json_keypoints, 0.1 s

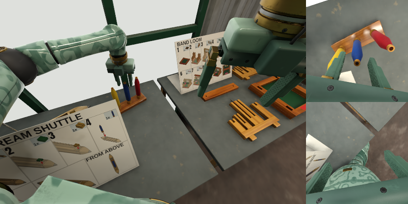R 333 -102 1210, 0 0 -100, 0 -100 0, 110. L 553 245 985, -1 0 -100, 15 -99 0, 48. Camera 136 16 1386, 63 14 -76, 21 -98 0
{"right": {"points": [333.7, -101.9, 1330.0, 333.1, -37.1, 1209.9, 333.3, -167.1, 1210.1]}, "left": {"points": [554.5, 245.1, 1105.2, 558.6, 211.4, 985.2, 548.3, 278.6, 985.2]}}

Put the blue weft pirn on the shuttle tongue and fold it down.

{"right": {"points": [333.5, -101.7, 1330.0, 332.9, -37.0, 1209.9, 333.1, -167.0, 1210.2]}, "left": {"points": [553.8, 245.3, 1079.8, 558.2, 211.5, 959.8, 547.9, 278.7, 959.8]}}
